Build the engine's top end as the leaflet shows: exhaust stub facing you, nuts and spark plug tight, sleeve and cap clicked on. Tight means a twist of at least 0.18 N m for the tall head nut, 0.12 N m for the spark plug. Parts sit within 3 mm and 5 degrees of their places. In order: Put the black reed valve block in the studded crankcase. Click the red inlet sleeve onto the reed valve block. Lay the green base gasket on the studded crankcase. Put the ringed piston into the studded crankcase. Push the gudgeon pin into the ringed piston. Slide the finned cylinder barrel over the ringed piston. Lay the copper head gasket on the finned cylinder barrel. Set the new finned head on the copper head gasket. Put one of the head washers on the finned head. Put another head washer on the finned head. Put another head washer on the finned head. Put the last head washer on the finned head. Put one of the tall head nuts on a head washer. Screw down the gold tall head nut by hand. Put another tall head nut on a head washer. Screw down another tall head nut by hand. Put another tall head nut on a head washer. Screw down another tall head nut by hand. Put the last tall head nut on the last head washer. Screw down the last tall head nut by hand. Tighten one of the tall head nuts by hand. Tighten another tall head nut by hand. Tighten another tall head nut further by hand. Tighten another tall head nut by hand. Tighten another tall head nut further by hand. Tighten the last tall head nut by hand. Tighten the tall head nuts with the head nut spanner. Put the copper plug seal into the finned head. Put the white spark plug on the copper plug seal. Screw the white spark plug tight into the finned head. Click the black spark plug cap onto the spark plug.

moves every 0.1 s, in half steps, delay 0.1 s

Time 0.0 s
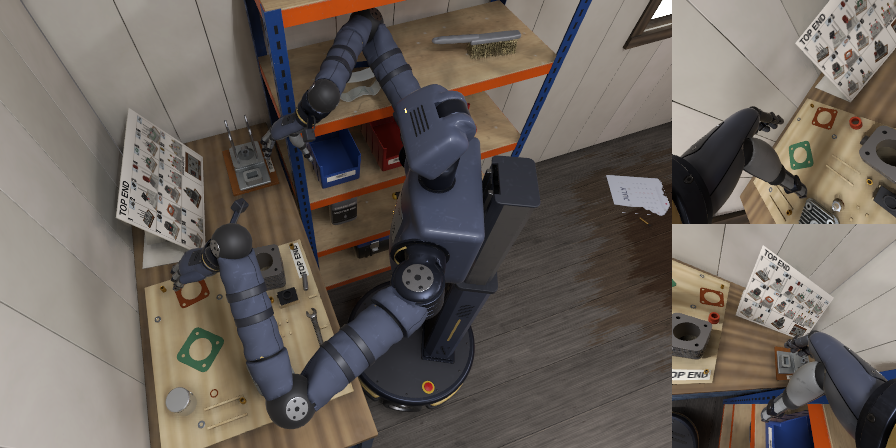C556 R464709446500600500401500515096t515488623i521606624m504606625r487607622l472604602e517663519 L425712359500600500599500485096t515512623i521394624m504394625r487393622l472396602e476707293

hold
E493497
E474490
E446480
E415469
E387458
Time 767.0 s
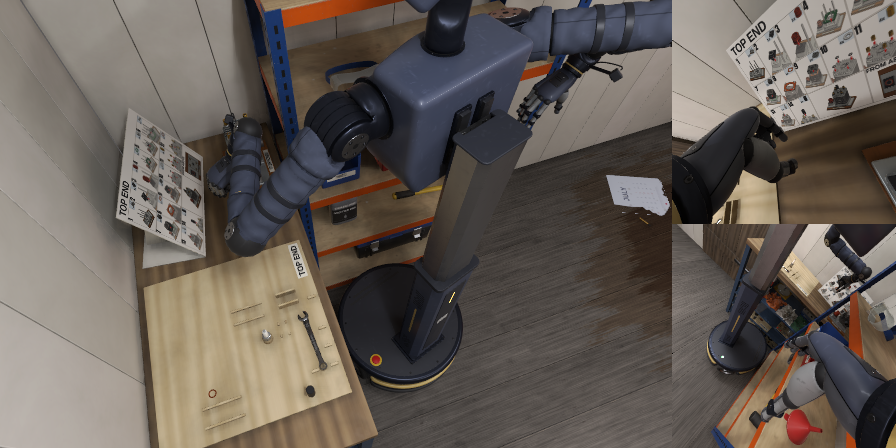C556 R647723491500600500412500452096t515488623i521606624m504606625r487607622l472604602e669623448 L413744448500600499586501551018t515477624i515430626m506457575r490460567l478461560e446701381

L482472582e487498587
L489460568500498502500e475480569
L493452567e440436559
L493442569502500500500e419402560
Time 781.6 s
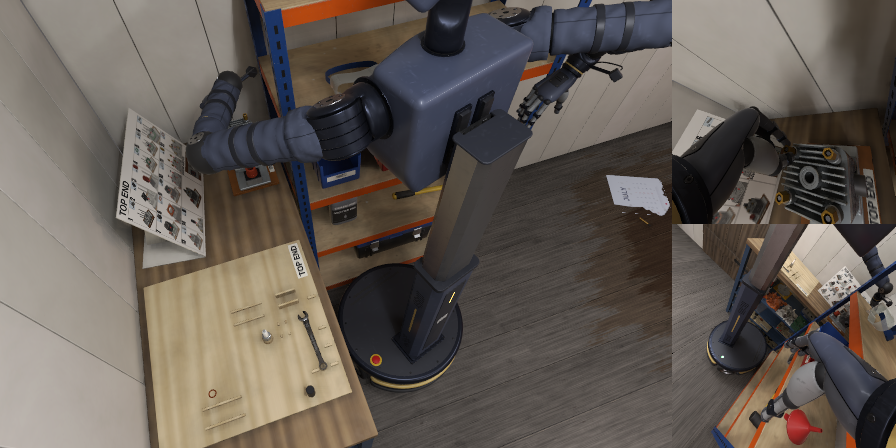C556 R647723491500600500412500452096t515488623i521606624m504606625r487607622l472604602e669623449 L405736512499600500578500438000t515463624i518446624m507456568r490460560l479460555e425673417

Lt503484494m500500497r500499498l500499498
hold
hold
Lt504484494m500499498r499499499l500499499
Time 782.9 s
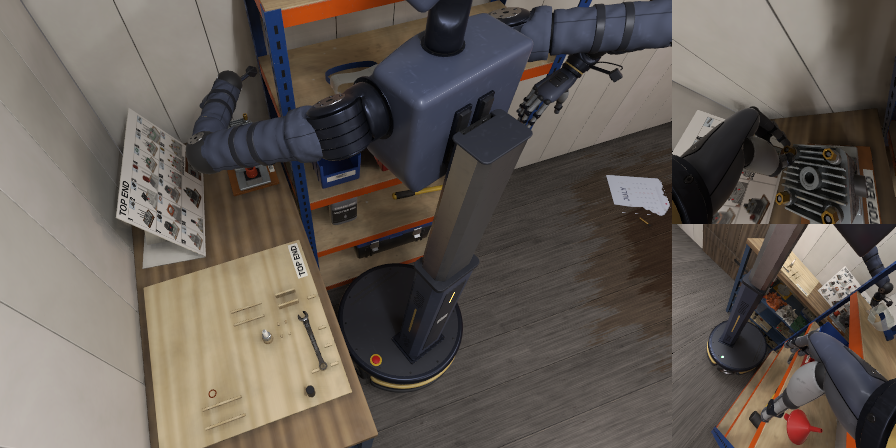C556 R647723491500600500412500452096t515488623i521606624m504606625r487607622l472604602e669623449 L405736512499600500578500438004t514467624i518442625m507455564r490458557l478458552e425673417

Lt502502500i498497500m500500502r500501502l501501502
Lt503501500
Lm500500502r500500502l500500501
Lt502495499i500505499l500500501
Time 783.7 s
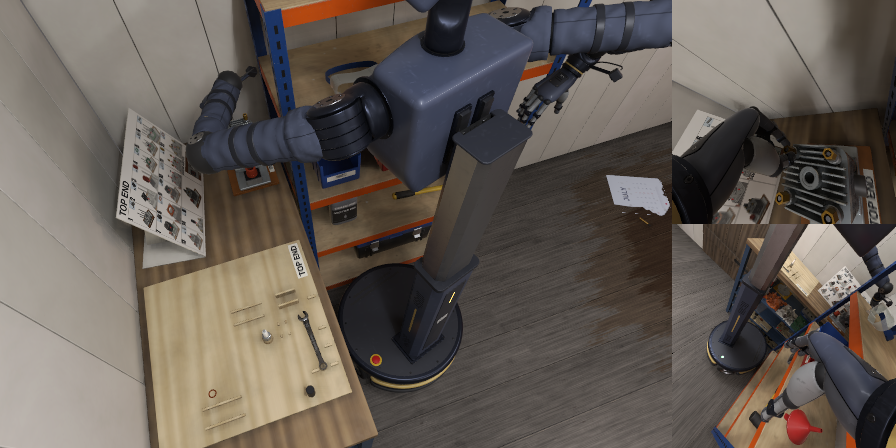C556 R647723491500600500412500452096t515488623i521606624m504606625r487607622l472604602e669623449 L405736512500600500578500438002t517466624i517444625m507455568r490458561l478460555e425673417

Lt498483494i503516493
Lt501482494m500500501
Lt505481494i499515493
hold
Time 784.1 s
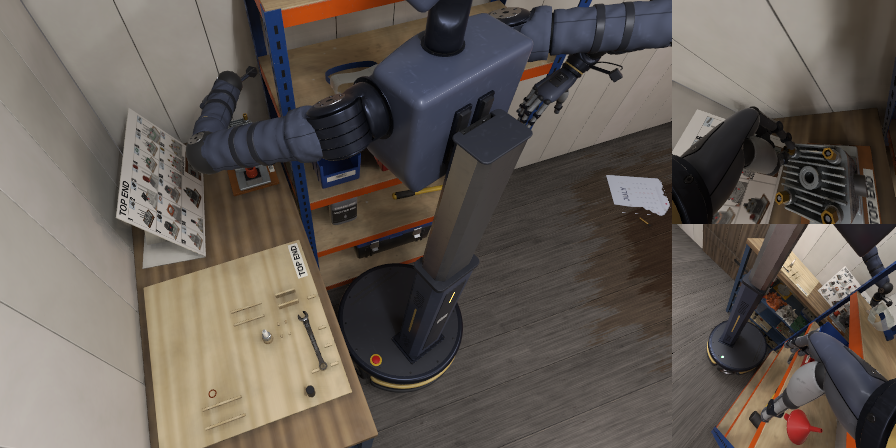C556 R647723491500600500412500452096t515488623i521606624m504606625r487607622l472604602e669623449 L405736512500600500578500438000t507459622i525452623m507455569r490458562l479460556e425673417

Lt510485497i495513494
hold
hold
Lt505503502i504498501
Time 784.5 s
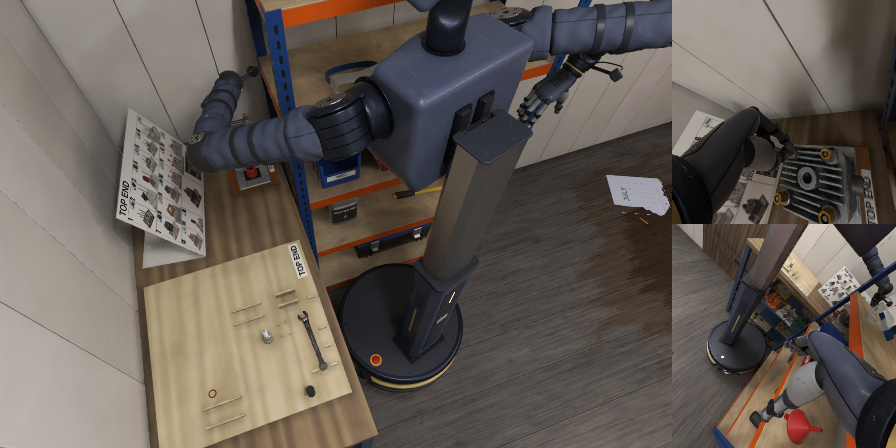C556 R647723491500600500412500453096t515488623i521606624m504606625r487607622l472604602e669623448 L405736513500600500578500438000t501458622i521450624m507455569r490458562l479460556e425673417

Lt503503502i507497501
Lt502503502i508496501
Lt502504501i503496500
Lt505507500i496494500
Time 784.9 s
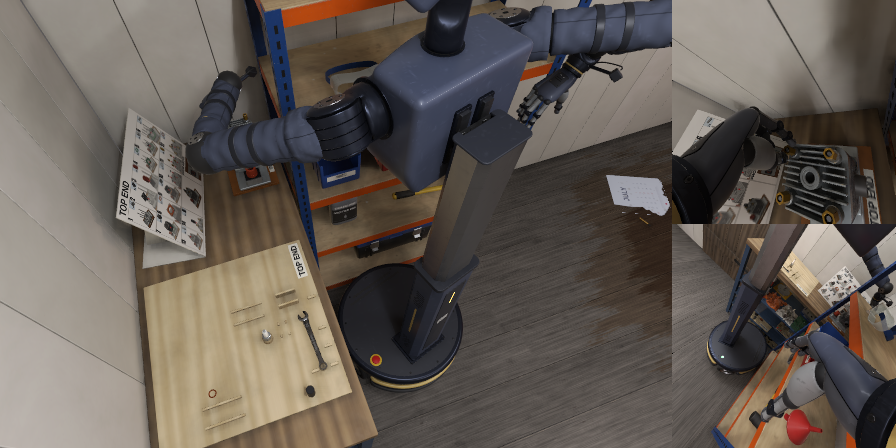C556 R647723491500600500412500452096t515488623i521606624m504606625r487607622l472604602e669623449 L404736512500600500578500438000t503462625i528447625m507455569r490458562l479460556e425673417

Lt510507500i490493500
Lt512506500i489495500
Lt510500499i493500499
Lt505490498i499509498
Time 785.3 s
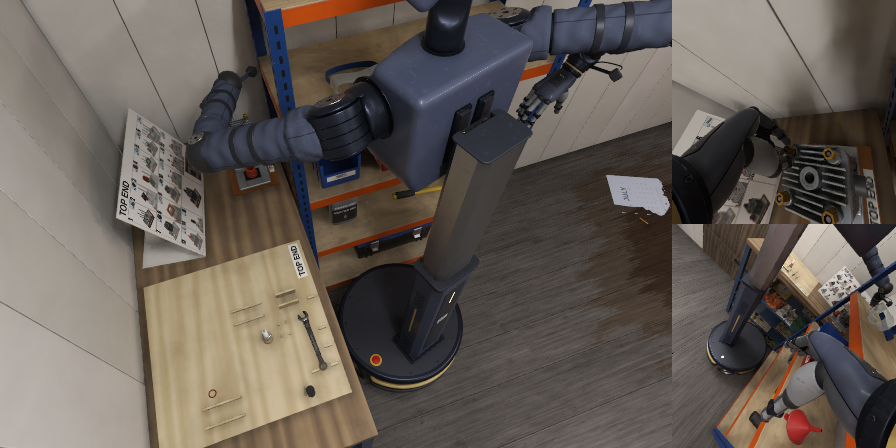C556 R647723491500600500412500452096t515488623i521606624m504606625r487607622l472604602e669623449 L404736512500600500578500438007t515469625i517440625m507455569r490458562l479460556e425673417

Lt501482495i502518495
Lt501479494i503520493
Lt497481494
Lt498480494i504519492
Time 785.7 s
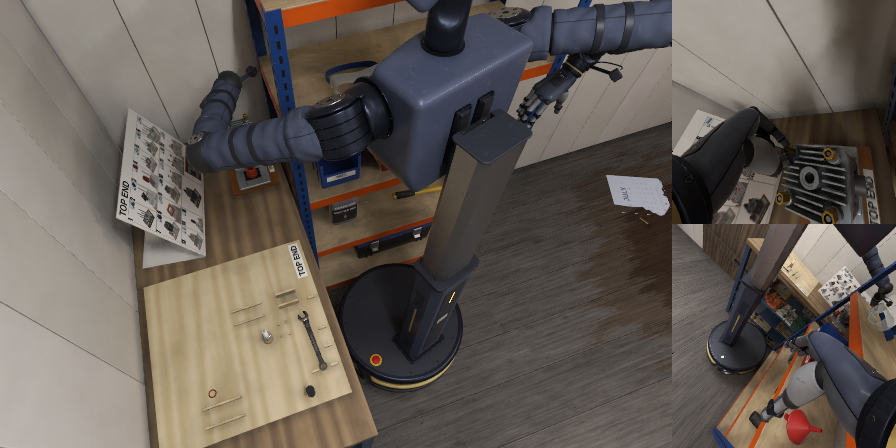C556 R647723491500600500412500452096t515488623i521606624m504606625r487607622l472604602e669623449 L405736512500600500578500438002t516466625i516444625m507455569r490458562l479460556e425673417

Lt499479493
Lt501478493i500519491
hold
Lt507481495i497509496
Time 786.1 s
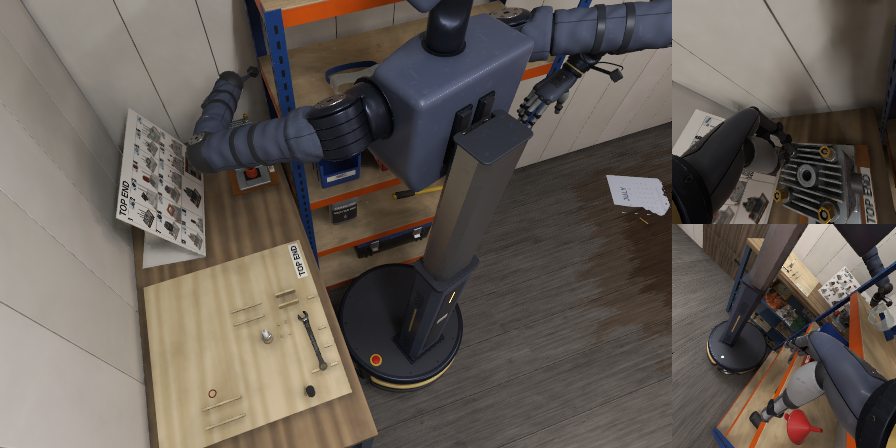C556 R648723491500600500412500453096t515488623i521606624m504606625r487607622l472604602e669623448 L406736512500600500578500437000t508461623i521456620m507455569r490458562l479460556e425673417

Lt509482495i500505499
Lt510482495i501502500
Lt510481495i500502500
Lt496500500i506486506
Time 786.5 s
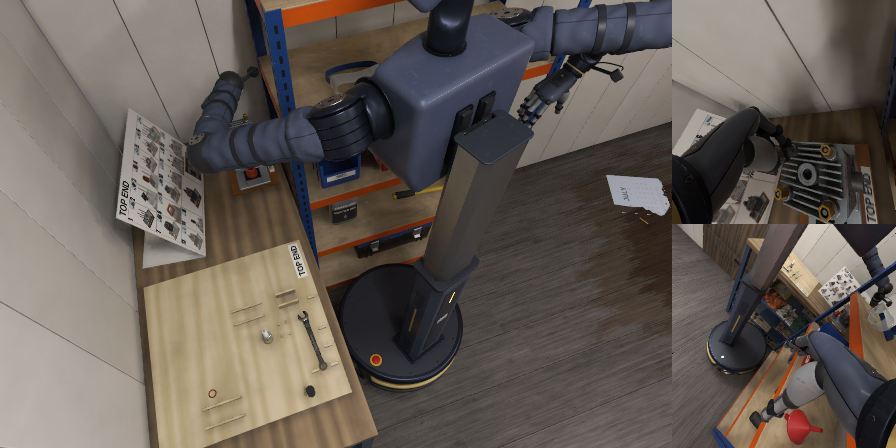C556 R648723491500600500412500452096t515488623i521606624m504606625r487607622l472604602e669623449 L406736511500600499578500438000t510460624i520462619m507455569r490458562l479460556e425673416

Lt493504500i508484506
Lt495505500i508483506
L491502506t501507500i505481506
Lt508507500i498483504
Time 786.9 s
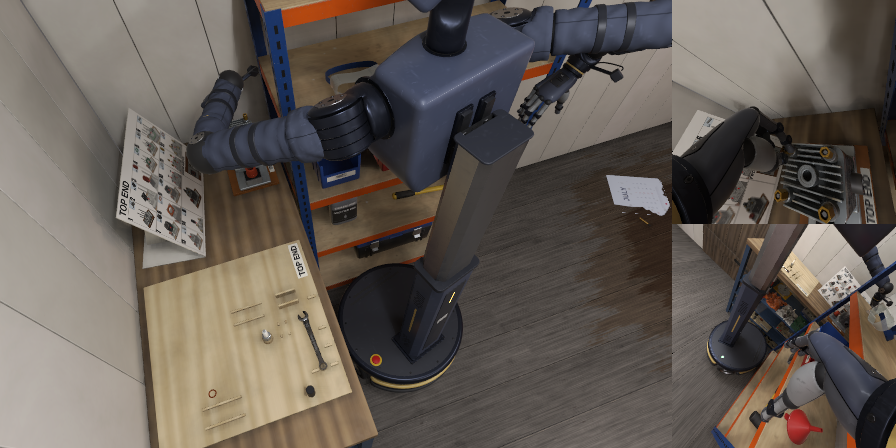C556 R648723491500600500412500452096t515488623i521606624m504606625r487607622l472604602e669623449 L406735512499600500578500438000t503463624i525452623m507455569r490458562l479460556e425673417

Lt512506500i489491501
Lt511502500i491497500
Lt507494499i496505499
Lt503484496i501515496
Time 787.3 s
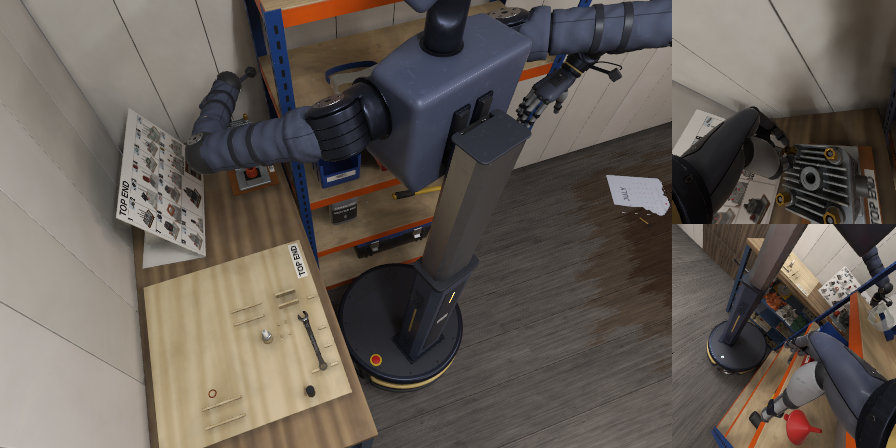C556 R647723491500600500412500452096t515488623i521606624m504606625r487607622l472604602e669623449 L404736512500600500578500438007t516469624i516440625m507455569r490458562l479460556e425673417

Lt501479494i503520494
Lt497481494i504520493
hold
L500502500t499481494
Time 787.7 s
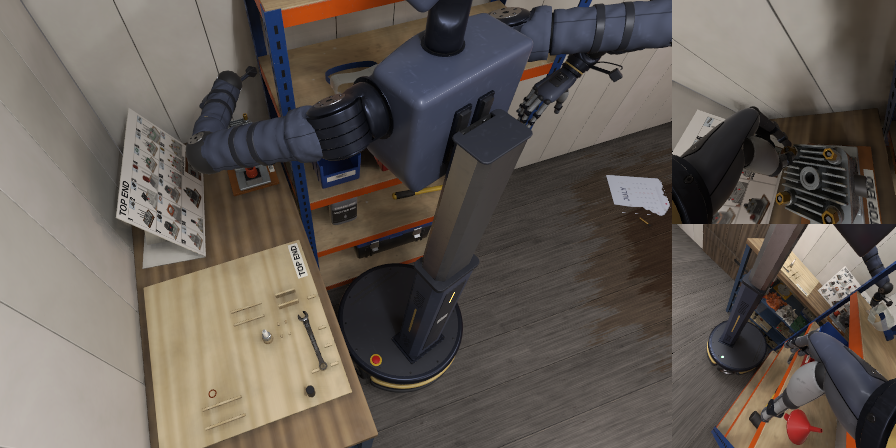C556 R647723491500600500412500452096t515488623i521606624m504606625r487607622l472604602e669623449 L404736512500600500578500438000t513463623i521448624m507455569r490458562l479460556e425673417

hold
Lt507484495i496512493
Lt509485496i496513493
Lt510485497
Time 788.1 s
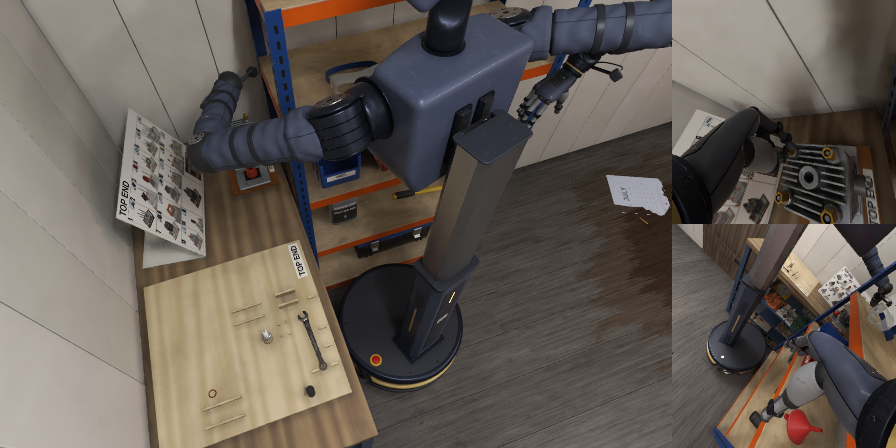C556 R647723491500600500412500452096t515488623i521606624m504606625r487607622l472604602e669623449 L405736512500600500578500438000t505457622i524453622m507455569r490458562l479460556e425673417

hold
Lt515485497i498513494
Lt516491499i500507497
Lt510497501i503502500
